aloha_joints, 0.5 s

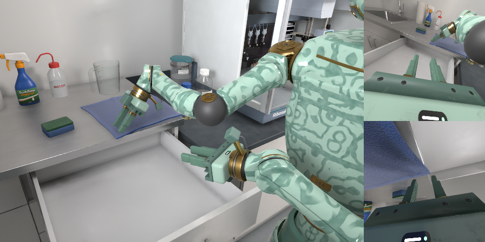R joints 79 -5 85 97 110 114 56, 524 -537 948, 63 -2 -78, 3 100 0, 36. L joints 49 6 -58 100 -147 42 -13, 475 -187 1018, 33 -92 -21, -94 -34 1, 30. Torso joints 312. Camera 812 252 1404, -51 -72 -47, -83 56 2
[0.854, 0.106, -1.011, 1.751, -2.569, 0.732, -0.227, 0.27, 1.383, -0.082, 1.483, 1.692, 1.914, 1.996, 0.984, 0.33, 0.312]

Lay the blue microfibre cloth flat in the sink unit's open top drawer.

[0.855, 0.106, -1.011, 1.751, -2.568, 0.732, -0.228, 0.27, 1.363, -0.048, 1.501, 1.609, 1.978, 1.920, 1.037, 0.33, 0.312]
